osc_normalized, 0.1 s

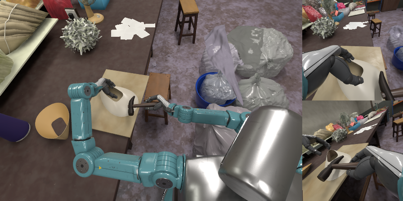R 484 380 59, -23 89 -40, 97 23 -5, 10, tips 14 33 124, 21 61 125, 4 55 123. L 515 559 124, 13 -47 -87, -87 -48 12, 67, tips 15 -6 124, 21 -88 125, 4 -88 125. Camera 121 248 785, 48 13 -87, 17 -98 -6

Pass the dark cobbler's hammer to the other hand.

[0.000, 0.000, 0.000, 0.000, 0.000, 0.000, 1.00, 0.000, 0.000, 0.000, 0.000, 0.000, 0.000, 0.000, 0.000, 0.000, -0.025, -0.049, 0.009, 0.062, -0.018, -0.136, -0.42, 0.000, 0.000, 0.000, 0.000, 0.000, 0.000, 0.000, 0.000, 0.000]
